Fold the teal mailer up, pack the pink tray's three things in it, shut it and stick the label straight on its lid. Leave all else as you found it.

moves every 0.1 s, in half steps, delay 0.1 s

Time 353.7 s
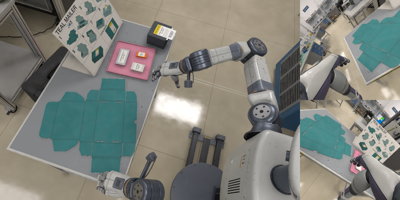C564 R533713375500600500404500529096t515488623i521606624m504606625r487607622l472604602e628688405 L487715268500600500596500471096t515512623i521394624m504394625r487393622l472396602e509678178

hold
B500495500
B500481500
B500466500
B500455499
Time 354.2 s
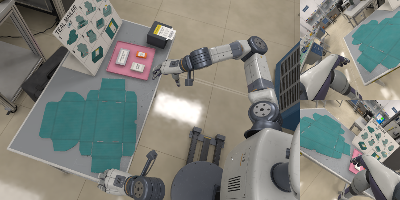C564 R535713381500600501404500529096t515488623i521606624m504606625r487607622l472604602e630688412 L489715274500600501596500471096t515512623i521394624m504394625r487393622l472396602e511678185

B500454499
B500462499
B500479500
hold
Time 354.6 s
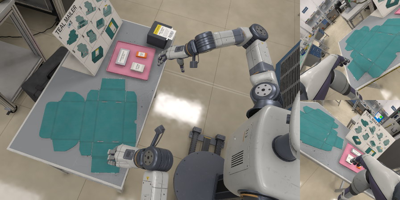C564 R541714399500600499404500530096t515488623i521606624m504606625r487607622l472604602e636688428 L495714292500600499596500471096t515512623i521394624m504394625r487393622l472396602e515678201

hold
hold
hold
hold
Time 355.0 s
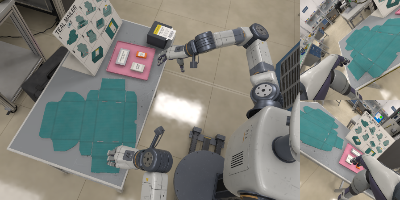C564 R540713397500600500404500530096t515488623i521606624m504606625r487607622l472604602e635688427 L494715290500600500596500471096t515512623i521394624m504394625r487393622l472396602e515678200

hold
hold
hold
hold
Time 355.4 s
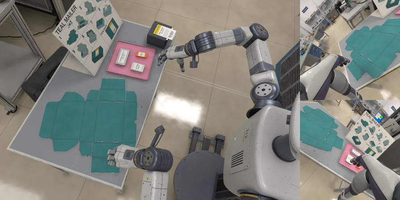C564 R540713398500600500404500530096t515488623i521606624m504606625r487607622l472604602e635688427 L494715290500600500596500471096t515512623i521394624m504394625r487393622l472396602e515678200

hold
hold
R496500495494502501500
R489502489486504502500
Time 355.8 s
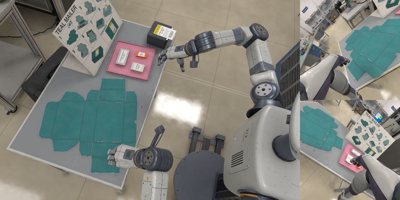C564 R540713398500600499405500530096t515488623i521606624m504606625r487607622l472604602e635689427 L494715290500600500596500471096t515512623i521394624m504394625r487393622l472396602e515678200

R482504484476508504500
R475506476465512504500
R467504468454516504500e485508500
R458498463443520505500e487506501
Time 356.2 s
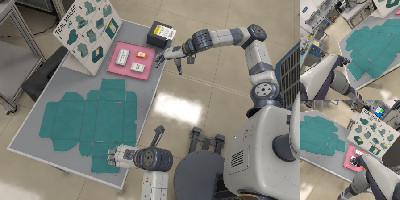C564 R535714392497597477407506536096t515488623i521606624m504606625r487607622l472604602e633691427 L494715290500600500596500471096t515512623i521394624m504394625r487393622l472396602e515678200

R451490462432526505500e485510500
R444484461423530502500e480514500
R435476465411536501500e473518498
R426462473402542498500e473518498
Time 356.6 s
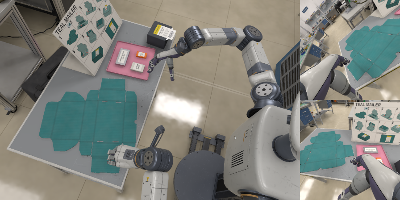C564 R524710383486573433415526546096t515488623i521606624m504606625r487607622l472604602e629693427 L494715290500600500596500471096t515512623i521394624m504394625r487393622l472396602e515678200

R418452485391548494500e471518497
R409442501383552491500e468520496
R402440520377552487500e463522494
R396438537370552486500e457526492
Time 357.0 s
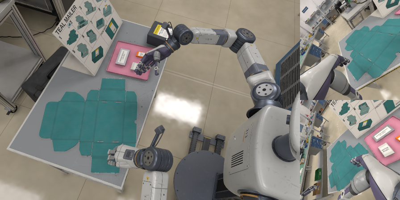C564 R505697381460508409433566536096t515488623i521606624m504606625r487607622l472604602e622697426 L494714290500600500596500471096t515512623i521394624m504394625r487393622l472396602e515678200

R394440553366552485500e454530489
R396448562364548486500e449530487
R398458563363544489500e443530483
R403474554368540491500e437532479
